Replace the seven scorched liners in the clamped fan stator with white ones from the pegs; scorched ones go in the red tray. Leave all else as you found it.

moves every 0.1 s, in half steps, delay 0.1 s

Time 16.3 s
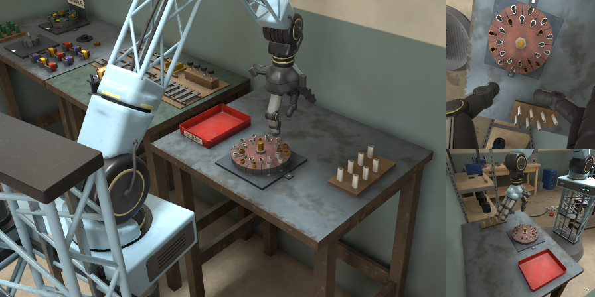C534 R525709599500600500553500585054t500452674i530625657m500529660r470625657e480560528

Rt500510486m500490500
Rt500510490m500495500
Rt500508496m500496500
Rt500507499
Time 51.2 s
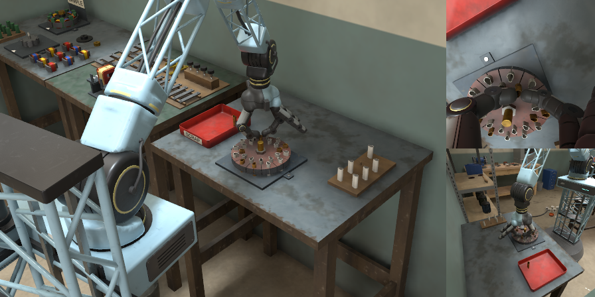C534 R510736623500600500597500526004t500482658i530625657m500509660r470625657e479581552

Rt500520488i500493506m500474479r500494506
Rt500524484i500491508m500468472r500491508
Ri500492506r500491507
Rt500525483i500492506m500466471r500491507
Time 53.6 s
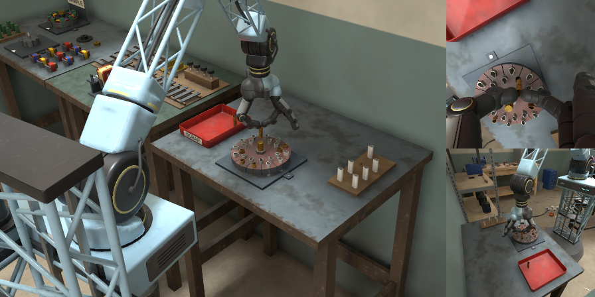C534 R510727623500600500597500525003t500484659i530603674m500510662r470597676e477576548

R448492556500526500500
R428498575500536500500
R415502590500542500500
R414502591500544500500
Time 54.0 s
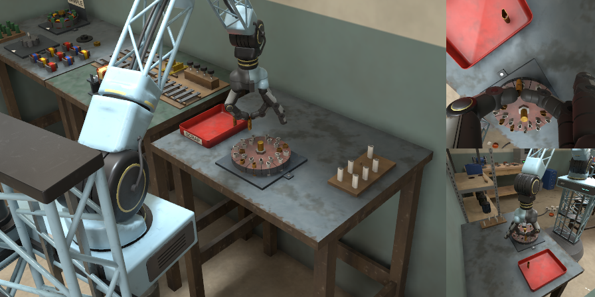C534 R500725634500600500600500507003t500484659i530603674m500510662r470597676e469578554

R424504582500540500500
R439512563500530500500
R463534539500518500500e481536530
R482552520502510501500
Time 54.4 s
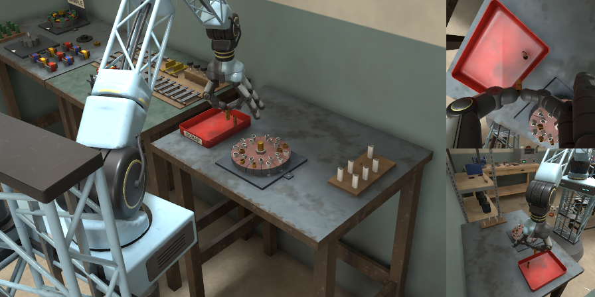C534 R484726652500600499598500478003t500484659i530603674m500510662r470597676e456586565

R496558505
R500550500
R500534500
R501522498
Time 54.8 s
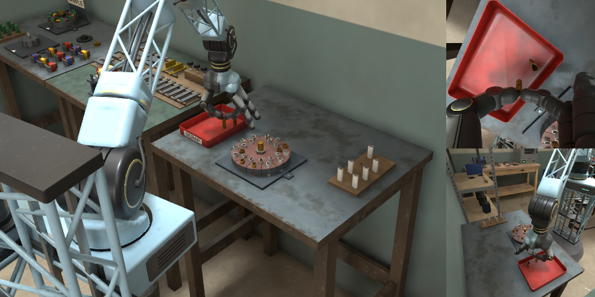C534 R482737654500600500597500474003t500484659i530603674m500510662r470597676e456593569

hold
hold
R500500500
hold
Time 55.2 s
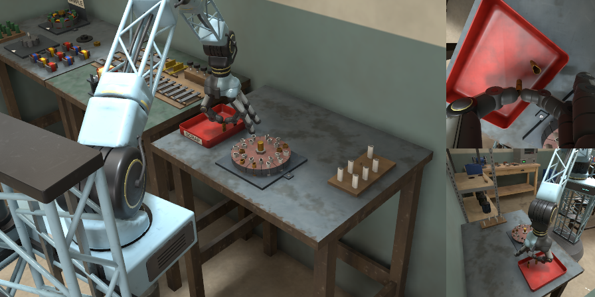C534 R482740654500600500597500474003t500484659i530603674m500510661r470597676e456595570

Rt500519488i500504498m500471477r500499500
Rt500507496i500502499m500489493
R500502500t500499500i500499500m500500501r500501500
Ri500498501m500501500r500501500
Rt500499500
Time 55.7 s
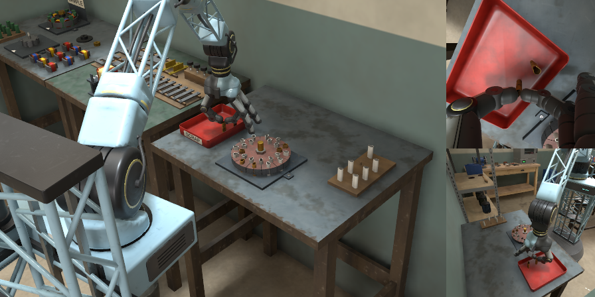C534 R482740654500600500597500474003t500483659i530604673m500510662r470596676e456595570

R500492500t500498500i500497502m500502500
R501480498t500496500i500501500m500504500r500503498
R506458495t500494499i500510494m500508499r500511494
R511446491500498500500t500493499i500515490m500510499r500516490
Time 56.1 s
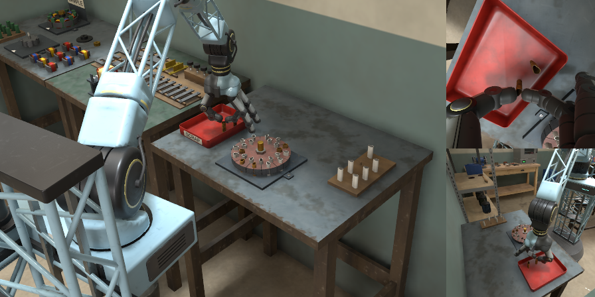C534 R482738654500600500597500474007t500481659i530602674m500512662r470597676e456594570

R532450476500494500500t500492499i500511492m500510499r500519487
R554464460500490500500t500495499i500514489r500515489
R580482440500486500500t500498500r500512491
R594494428500482500500i500510492
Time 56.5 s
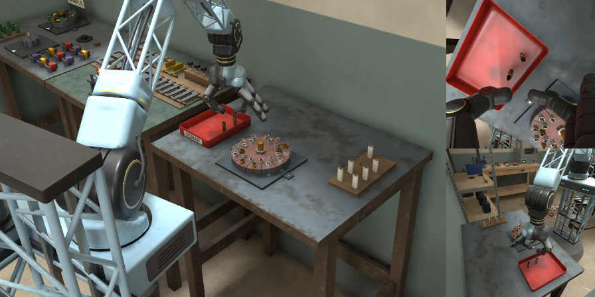C534 R488729649500600500598500478025t500474658i530613667m500523660r470617663e459586564

R602500422498482499500i500509492r500504497
R604500422498482499500i500505496e572484455
R602500422500482500500i500504497r500501499e572486453
R605500421500480500500
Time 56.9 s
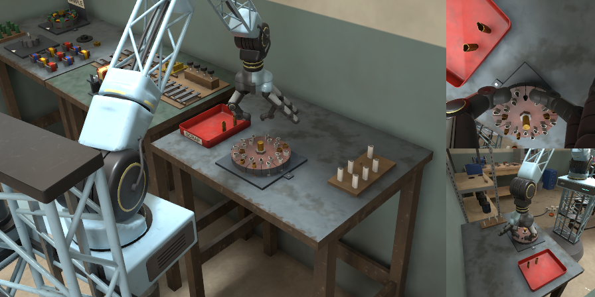C534 R509728633500600500600500491027t500473658i530623659m500524660r470624657e473581555

R605498421500480500500
R602500422498482501500r500502498
R605500421498482499500
R605500421500482500500
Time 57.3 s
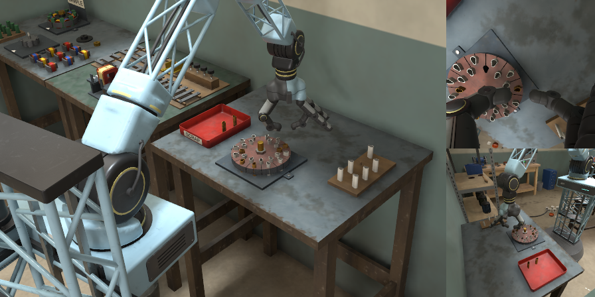C534 R532728616500600500600500506027t500473658i530624658m500524660r470623659e487579544

R602500422500482500500
R603500420500482500500
R602500422500482500500e563508443
R604500422500482500500e563512443
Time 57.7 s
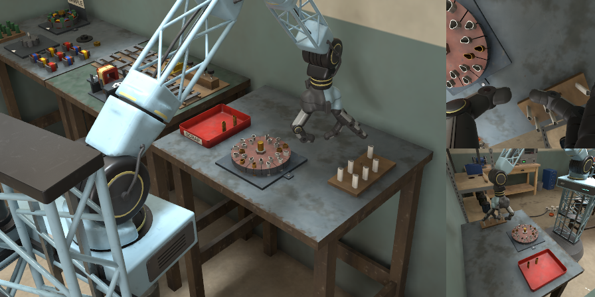C534 R554728598500600500598500520027t500473658i530624658m500524660r470623659e500579533

R600502423500482500500e557514448
R592504429500484500500e550516452
R570510446501488498500e542520464
R548522464501492498500
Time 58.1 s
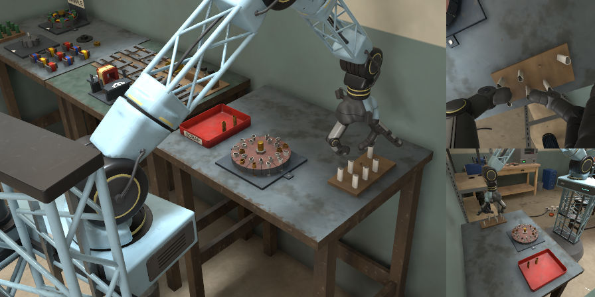C534 R575728582499600500594501533027t500473658i530624658m500524660r470623659e512582522

R524522482
R508514494498498499500
hold
hold
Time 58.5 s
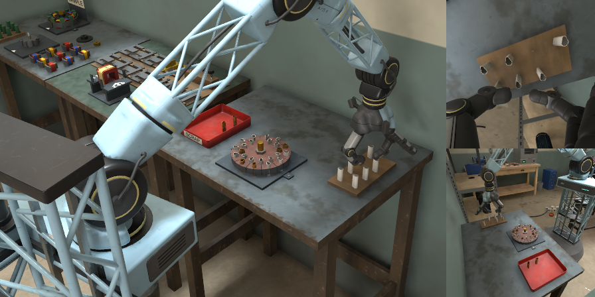C534 R582732577499600500593501537027t500473658i530624658m500524660r470623659e517586519

R500500500
hold
R500502500t500502500m500498500r500502498
R500510500t500505500m500495500
R500518500t500505500m500495500
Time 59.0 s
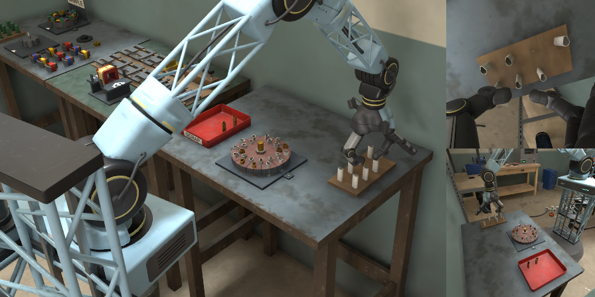C534 R582733577500600500593500537027t500474658i530624658m500524660r470623659e517586519

R499524502t500504500m500495500
R499522502501498498500t500503500m500495500
R500518500t500503500m500495500
R500512500t500504500m500495500
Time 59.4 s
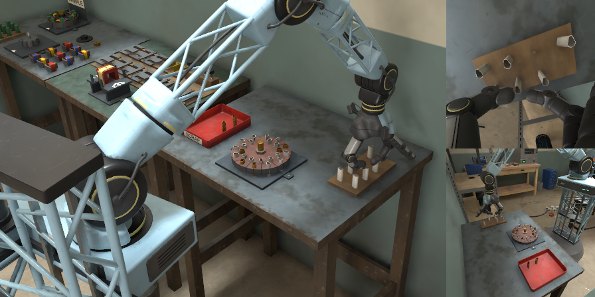C534 R582737577500600500593500538016t500478658i530624658m500518660r470622659e518589521

R500506500t500504500m500495500
R500502500t500504500m500495500
Rt500505499m500494499
Rt500502499m500498499
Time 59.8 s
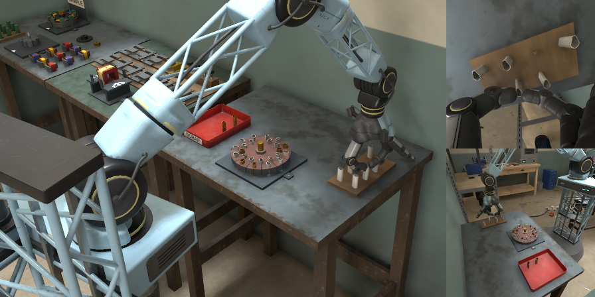C534 R582739577500600500593500538006t500482659i530624658m500512661r470622659e519590521

Rt500502498i500499500m500495497r500501499
Ri500498502r500499500
R500494500t500503498i500497502m500494497r500498501
R500486500t500504498i500498501m500494497r500498501
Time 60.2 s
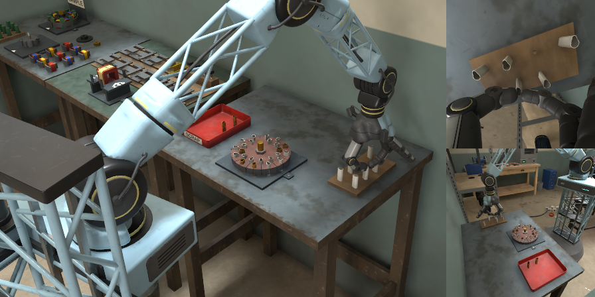C534 R582739577500600500593500538004t500483658i530621661m500511660r470620661e519590521

R500470500i500498502m500493497r500499500
R498458501500498500500t500505497i500499500m500492496r500501499
R488448507500490500500
R473446515498476499500t500507497i500500499m500491495r500502498
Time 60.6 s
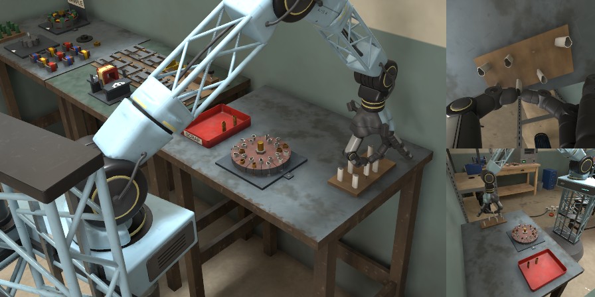C534 R582733577501600500592500538004t500483658i530614666m500510660r470612667e517586520

R449462531497452497500t500507496i500501499m500490494r500502499
R423482548495428496500
R405494561493410494500t500508495i500502498m500488493r500502499
R395498567494402492500
